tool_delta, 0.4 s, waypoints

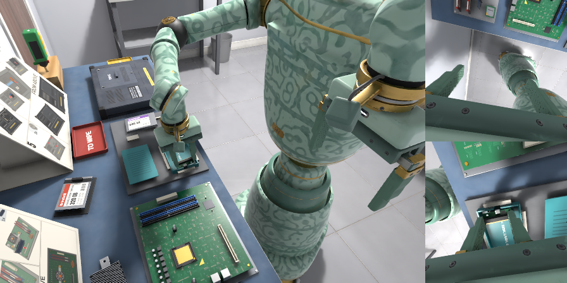R -68 548 521, 11 99 5, -91 12 -40, 42. L 193 285 255, 0 100 0, -40 0 92, 110. Base. Camera 588, 1 68 73, 100 -2 0

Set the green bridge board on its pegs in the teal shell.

R502501505500500500490 L500500500 B500500500
